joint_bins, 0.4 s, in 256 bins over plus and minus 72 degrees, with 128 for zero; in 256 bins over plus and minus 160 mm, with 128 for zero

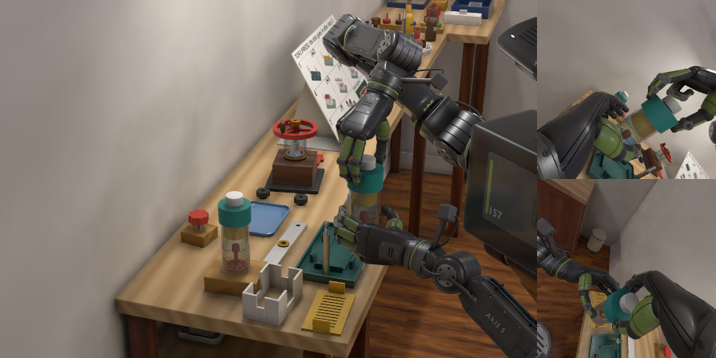R joints 143 49 -96 123 -75 80 -120, 357 -125 295, 0 0 -100, 96 29 0, 56, tips 15 11 125, 24 82 125, 6 82 125, -10 43 56, -22 42 51. L joints 49 31 -58 125 47 -23 105, 367 -111 218, -32 -95 3, -95 32 -4, 66, tips 15 -6 124, 21 -87 125, 4 -87 125, -12 -88 121, -27 -90 109. Torso joints 396. Base. Camera 1237 1074 978, -44 -79 -43, -87 50 -1

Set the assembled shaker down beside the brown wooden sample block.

135 148 126 125 128 144 119 109 128 128 128 128 128 128 128 128 128 128 128 128 128 128 128 152 152 105 127 157 151 118 174 128 128 128 128 128 128 128 128 128 128 128 128 128 128 128 129 128 128 128
